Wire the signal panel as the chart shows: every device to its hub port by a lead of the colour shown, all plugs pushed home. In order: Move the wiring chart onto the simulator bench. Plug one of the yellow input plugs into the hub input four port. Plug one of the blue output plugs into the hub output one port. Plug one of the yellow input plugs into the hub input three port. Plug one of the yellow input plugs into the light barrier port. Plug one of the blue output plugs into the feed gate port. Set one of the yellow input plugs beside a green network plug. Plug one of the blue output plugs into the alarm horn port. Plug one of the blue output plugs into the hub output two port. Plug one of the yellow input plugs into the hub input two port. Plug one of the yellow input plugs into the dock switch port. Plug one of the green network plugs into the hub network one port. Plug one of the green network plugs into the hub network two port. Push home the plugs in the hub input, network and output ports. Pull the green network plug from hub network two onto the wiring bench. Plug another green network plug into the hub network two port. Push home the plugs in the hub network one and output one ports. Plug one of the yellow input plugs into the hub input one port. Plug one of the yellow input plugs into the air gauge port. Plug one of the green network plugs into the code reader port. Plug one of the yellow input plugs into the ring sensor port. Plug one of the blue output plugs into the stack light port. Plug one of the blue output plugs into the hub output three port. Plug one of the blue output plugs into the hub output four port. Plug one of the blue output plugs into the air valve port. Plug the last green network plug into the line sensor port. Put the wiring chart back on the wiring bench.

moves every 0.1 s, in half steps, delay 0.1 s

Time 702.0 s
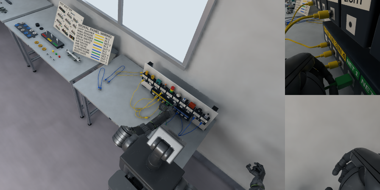C552 R687750331480526594598500521013t514521590i515558592m505536563r492534555l482533550e625773238 L591834477542581541575494434000t514468589i516454591m506462553r492466548l482465543e535791392

hold
Lr499499500l500500499
hold
hold
L507498507t501493497i501508496m500501501l500500501
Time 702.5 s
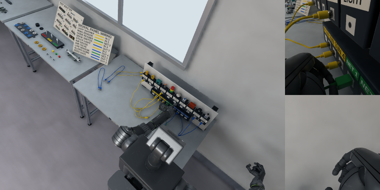C552 R687750331480526594598500521013t514521590i515558592m505536563r492534555l482533550e625773238 L591834477542581541575494434000t514468589i516454591m506462552r491464547l481465543e535790393

L504498504t501499500i501502499m500501504r500500502l501502502
L503498503t500505501i499495500m500500506r500501503l501501504
L500498500t500507502i499492501m500501508r500502507l501501506
L497498500t500507502i499492502
L494498497t501506501i499493502
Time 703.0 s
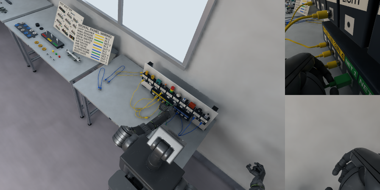C552 R688750331480526594598500521013t514521590i515558592m505536563r492534555l482533550e625773238 L592834477542581541575494434003t514472590i515450590m506463560r491466552l482467548e535790392

Lt500505501i499494502m499500502r500500502
L494498497t500504501i499497501m499500502l500500501
L492482494i500501500
L486462488t499507501i500498500e482512495
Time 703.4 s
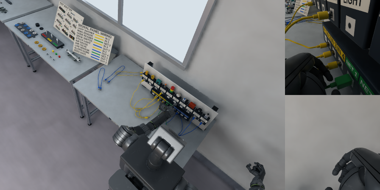C552 R688750332480526594598500521013t514521590i515558592m505536563r492534555l482533550e625773238 L591834477542581541575494434009t515476590i514443592m505464562r491466555l482467550e535791392

L470448473t499507500m500499501
L457446458t500502500m500499500
L459462459
Lt500498500
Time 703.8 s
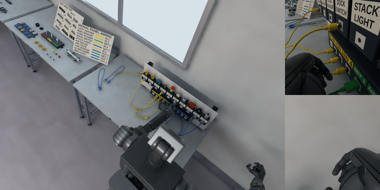C552 R688750332480526594598500521013t514521590i515558592m505536563r492534555l482533550e625773238 L587827472542581541575494434016t514481591i514442592m505463563r491466555l482467550e530795389

hold
hold
hold
hold
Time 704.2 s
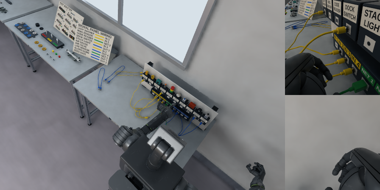C552 R688750332480526594598500521013t514521590i515558592m505536563r492534555l482533550e625773238 L585825470542581541575494434015t514480591i514442592m505463563r491466555l482467550e527797387

L520500487499500499500t500498500i500503500
L545504475496500496500t500499499i500502499
L567506463495500494500t500496498i500505498m500500498r500500499l500500499e541484495
L575510461493500493500t500497500i500503500m501500500r501500500l500501500e543480499
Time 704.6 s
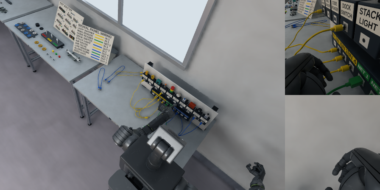C552 R687750332480526594598500521013t514521590i515558592m505536563r492534555l482533550e625773238 L589826468543581540575493434013t514479590i514443591m505463563r491466555l482467550e529797386

L578510461493500490500t500498499i500503499m501500500e538476512
L572512467493500490500t500500501i500500501m500500501r500500501e534470520
L558514480t500499500i500502500e530470521
L537516493t501496499i501506498m500500498r499500498l501499498
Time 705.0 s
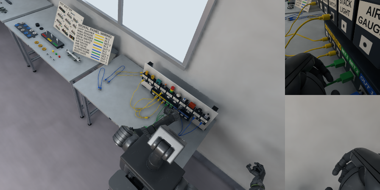C552 R688750332480526594598500521013t514521590i515558592m505536563r492534555l482533550e625773238 L601827462546580538575488435009t514476590i515446591m505463562r492466556l482468550e535794387

L520512501t500499500i500499500m500501500r500500499l500499500
Li500498501m500500501r500500501
Lm500500501r500500501l500500501
hold
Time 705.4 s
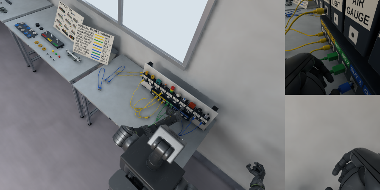C552 R688750332480526594598500521013t514521590i515558592m505536563r492534555l482533550e625773238 L605829462547580537574486435007t515475590i515446592m505464562r492466555l482467550e538791389

hold
L500508500
L504518502e507492510
L504528502e506488513
L504530502e506486516
Le505490512
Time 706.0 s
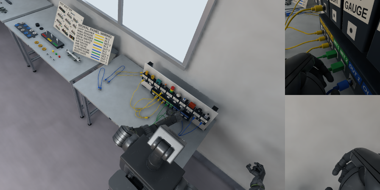C552 R688750332480526594598500521013t514521590i515558592m505536563r492534555l482533550e625773238 L606831462547580537574486434008t514475590i515446592m505463562r492466556l482467550e538790390

L499512501
Lt500501501
Lt500498501i500503500
Lt500495500i500505500
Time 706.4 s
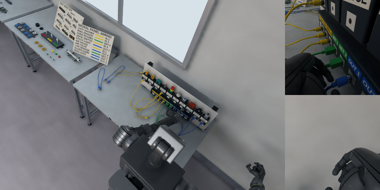C552 R687750332480526594598500521013t514521590i515558592m505536563r492534555l482533550e625773238 L606834462547580537574486434008t514475590i515446592m505463562r492466556l482467550e539789391

Li500505500
Li501505500
L497500500i501506500
Lt500498500i500500499
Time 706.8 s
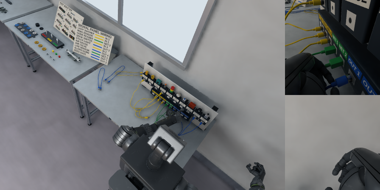C552 R688750332480526594598500521013t514521590i515558592m505536563r492534555l482533550e625773238 L606834462547580537574486434001t515471590i515451592m505464562r492466556l482467550e539789391

Lt500497500
Lt500496500i500499499
Lt500496500
Lt500499499i500502499
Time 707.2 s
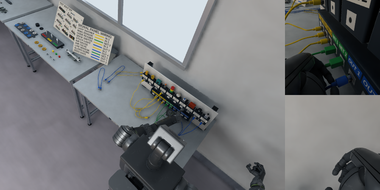C552 R688750332480526594598500521013t514521590i515558592m505536563r492534555l482533550e625773238 L606835462547580537574486434000t515469591i515451592m505463562r492466556l482467550e539789391

Lt500495497i501506497m500500499r500500499l500500499
Lt501491495i502510495m500500497r500500497l501500498
L497498500t501490494i502510495
Lm500500497l501500498
Lm500500497r500500498l500500498
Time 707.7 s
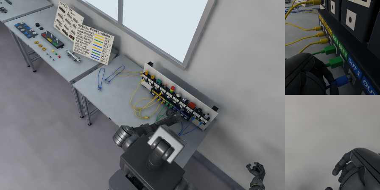C552 R688750332480526594598500521013t514521590i515558592m505536563r492534555l482533550e625773238 L606835463547580537574486435000t515468590i516453591m505463560r492466553l482467548e539789391

Lr500500498
Lm500500497r500500498l500500498
hold
Lm500500498r500500498l500499498
Lm500500498r500500498
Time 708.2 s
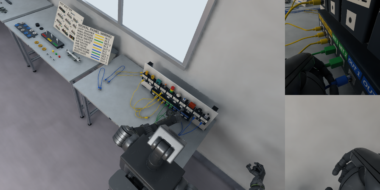C552 R688750332480526594598500521013t514521590i515558592m505536563r492534555l482533550e625773238 L606835463547580537574486435000t515467590i516453591m505463556r492466550l482467545e539789391

hold
Lm500500498r500499498l500499498
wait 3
Lm500499499r500499499
hold
hold
L500496500
L501496501
L504496504
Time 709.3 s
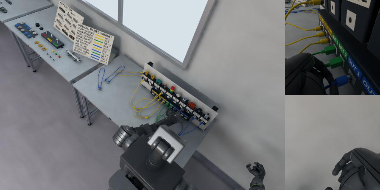C552 R688750332480526594598500521013t514521590i515558592m505536563r492534555l482533550e625773238 L606835463547580537574486435000t515467590i516453591m505462552r492465547l482465543e539789391

L505498506
L508498509
L508498512
L508498512
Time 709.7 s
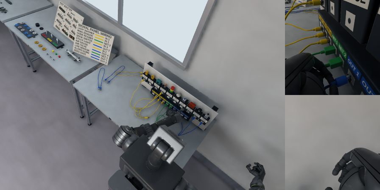C552 R687750331480526594598500521013t514521590i515558592m505536563r492534555l482533550e625773238 L606834463547580537575486435000t515467590i516453591m505462552r492465547l482465543e540788392

hold
hold
hold
hold
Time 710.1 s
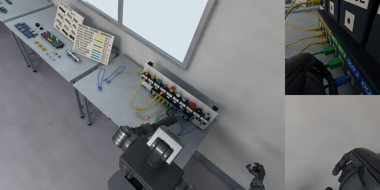C552 R687750331480526594598500521013t514521590i515558592m505536563r492534555l482533550e625773238 L606834463547580537575486435000t514467589i516453590m505462552r492465547l482465543e540787392

L505498506t501493497i501508497m500500501r500499501l500500501
L504498504t500499499i500502499m500501504r500501502l501501503
L501498501t500506501i499496501m500501506r500501504l501502506
L500498500t500509502i499493502m500502507r500502507l500501504
L496498498t500509502i499493502m500500503
L494498497t500507501i499494502m500500503l500500501
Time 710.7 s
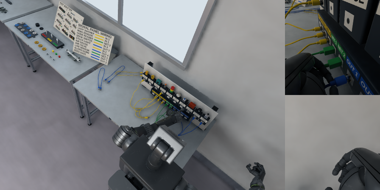C552 R687750331480526594598500521013t514521590i515558592m505536563r492534555l482533550e625773238 L607834463547580537574486435002t514471590i515450590m506464557r492466551l482467547e540788392

Lt500505501i499498501m500499506l501501502
L493496495m499499507r500500501
L490480495
L483462494t500504500i500497499l500500501
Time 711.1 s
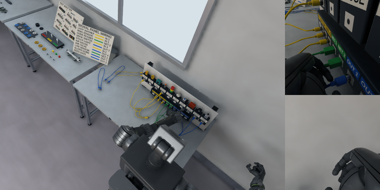C552 R688750332480526594598500521013t514521590i515558592m505536563r492534555l482533550e625773238 L606834463548580537574486434011t515478591i514445592m505464563r492467555l482468549e539789391

L469452475t500502499
L457448458m500500499e471548445
L458462460t500499500e482542438
L469476474m501500498e495528450
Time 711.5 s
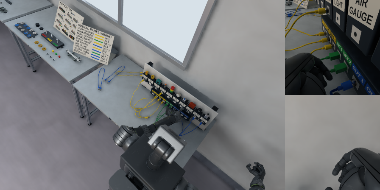C552 R688750332480526594598500521013t514521590i515558592m505536563r492534555l482533550e625773238 L603828460548580537574486434015t515480590i514442591m505463565r492467555l482468550e535793389

hold
Lm500500499
hold
hold
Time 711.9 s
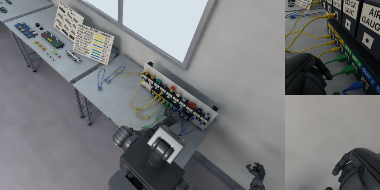C552 R688750331480526594598500521013t514521590i515558592m505536563r492534555l482533550e625773238 L600825457548580537574486434015t514479591i514442591m505463563r492467555l482468550e534796383

L474508510t500497500i500503500e480504510
L454518518t500498499i500502499m500501499e464510514
L444532524t500496499i500504499m500501498r500499498l500499498
L449542522t500501500i500500501m500501500r500499500l500499500
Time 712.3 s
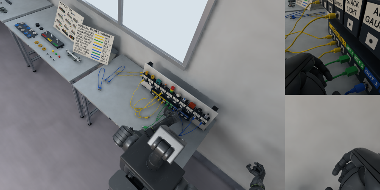C552 R688750331480526594598500521013t514521590i515558592m505536563r492534555l482533550e625773238 L597826458547580537574486435012t515478591i514443591m505463563r492467555l482468550e532797384

L467548517t500499500i500502500m500500499
L481550509t500500501i500500501m500499501r500500501l500500501e487502509
L493544504t500499499i500502499e492500510
L496536501t500499500i500500501
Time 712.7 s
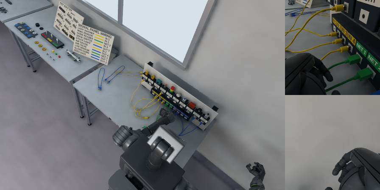C552 R687750332480526594598500521013t514521590i515558592m505536563r492534555l482533550e625773238 L592833461547580537574486434010t515476590i514445591m505464562r492466555l482467550e527798384

L497522500t499500500
L496512501t500500501
Li500500499
Lt500498500i500504499
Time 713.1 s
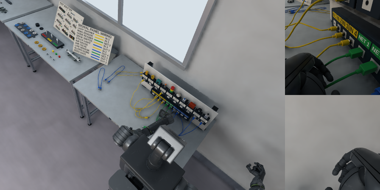C552 R688750332480526594598500521013t514521590i515558592m505536563r492534555l482533550e625773238 L591838461547580537574486434010t514476591i515445592m505463562r492466555l482467550e526798385

Lt500495500i500506500
hold
Li500505500
Li501506500
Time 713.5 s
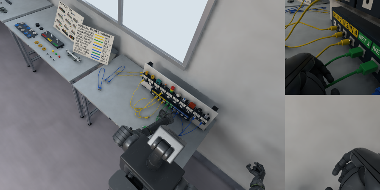C552 R688750332480526594598500521013t514521590i515558592m505536563r492534555l482533550e625773238 L591838461547580537574486434004t514472591i515449592m505463562r492466555l482467550e526798385

Li501506500
Lt500498499i501506499
Lt500496500i501506499
Lt500496500i500505498
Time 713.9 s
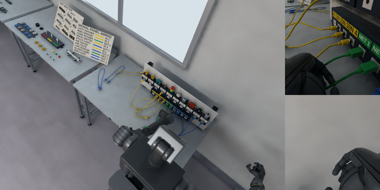C552 R688750332480526594598500521013t514521590i515558592m505536563r492534555l482533550e625773238 L591838461547580537574486434000t514470591i516456592m505463562r492466555l482467550e526798385

Lt500496500i500504498
Lt500499499i500502498
Lt501496497i501505496m500500499r500500499l500500499
Lt501493496i502508495m500500497r500500497l500500498
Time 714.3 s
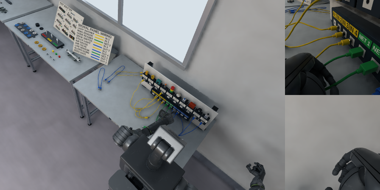C552 R687750332480526594598500521013t514521590i515558592m505536563r492534555l482533550e625773238 L591838461547580537574486434000t514469591i516457593m505463562r492466555l482467550e526798385

Li502508495l501500498
Lm500500497l501500498
Lm500500497r500500498l501500498
Lr499500498l500500498
